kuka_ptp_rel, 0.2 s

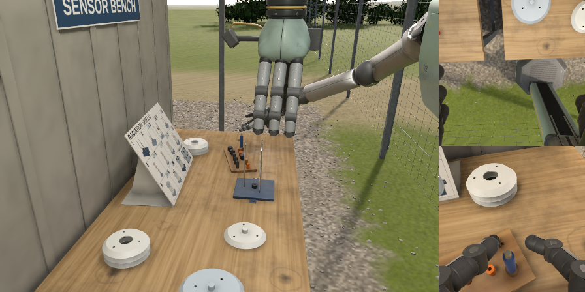R joints 31 55 -43 50 -13 8 153, 700 -611 125, 84 0 -54, 0 -100 0, 26, tips 0 -23 144, 23 102 129, 0 21 146, -23 102 129. L joints 156 51 -139 113 -84 36 -134, 448 351 496, 0 0 -100, 0 -100 0, 126, tips 0 76 145, 23 -74 147, 0 -74 147, -23 -74 147. Torso joints 938. Base. Camera 397 915 660, 25 -89 -38, -96 -27 0

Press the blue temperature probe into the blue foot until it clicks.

R: PTP_REL {A1 0.15, A2 -0.42, A3 -0.10, A4 -0.81, A5 0.09, A6 0.40, A7 -0.30}
R: GRIP(26.0)
